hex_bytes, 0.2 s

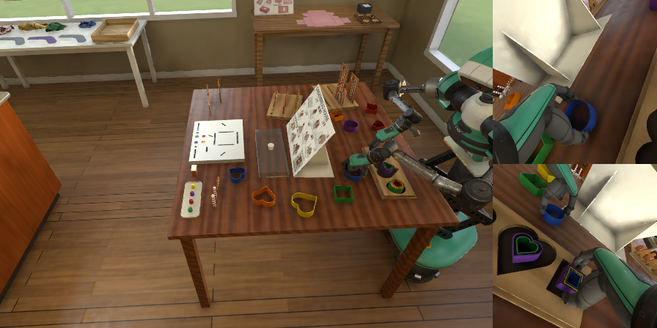R 645 1000 1157, -1 100 -2, -100 -1 -2, 53, tips 16 12 124, 24 79 125, 7 79 125, -10 42 56, -22 41 51. L 481 1004 1015, 0 100 1, 82 0 -57, 64, tips 15 -7 125, 24 -86 126, 6 -86 125, -9 -40 58, -21 -40 53. Base. Camera 1033, -2 68 73, 100 3 0

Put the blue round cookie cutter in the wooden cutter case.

8018037858008008007517F38118008008008008008008007FC7FC82E8017F18377FD7FC7C08008008007D28008008008008008008008008008008008007F97F97F4800800800
